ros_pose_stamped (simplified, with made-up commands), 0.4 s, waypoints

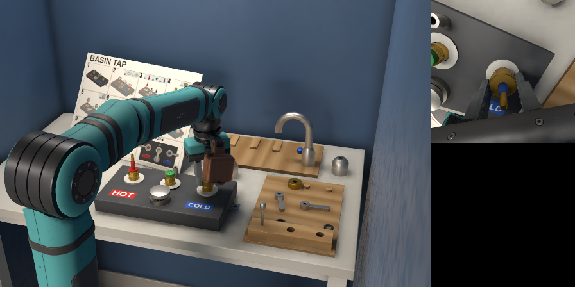R 602 -67 77, 0 0 -100, 61 -80 0, 37. Camera -547 -460 837, 84 27 -47, 31 -95 0
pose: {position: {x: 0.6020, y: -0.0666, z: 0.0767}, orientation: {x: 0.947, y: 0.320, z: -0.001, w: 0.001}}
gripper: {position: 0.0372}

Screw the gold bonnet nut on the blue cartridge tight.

pose: {position: {x: 0.6008, y: -0.0670, z: 0.0766}, orientation: {x: 0.999, y: 0.052, z: -0.002, w: 0.000}}
gripper: {position: 0.0003}
